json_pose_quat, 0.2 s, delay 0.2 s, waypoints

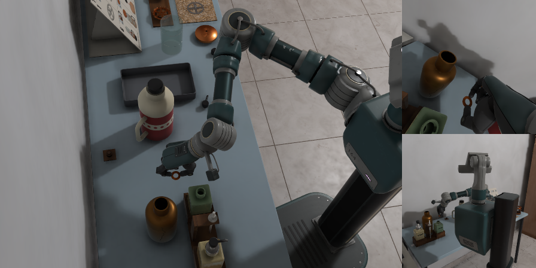R 550 -207 148, 1 0 -100, 93 -38 1, 11, tips 17 28 107, 18 64 108, 6 45 66, -10 42 58, -21 41 53. Base. Camera 805 332 1357, -27 -45 -85, -90 43 6
{"arm": {"position": [0.550, -0.207, 0.148], "rotation": [0.002, 0.830, 0.558, 0.002], "gripper": 0.011, "thumb": [0.017, 0.028, 0.107], "index": [0.018, 0.064, 0.108], "middle": [0.006, 0.045, 0.066], "ring": [-0.010, 0.042, 0.058], "little": [-0.021, 0.041, 0.053]}, "base": [0.000, 0.000, 0.000]}

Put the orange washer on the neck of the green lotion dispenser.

{"arm": {"position": [0.493, -0.160, 0.166], "rotation": [-0.001, 0.790, 0.613, 0.002], "gripper": 0.000, "thumb": [0.017, 0.031, 0.105], "index": [0.019, 0.058, 0.106], "little": [-0.021, 0.041, 0.052]}}
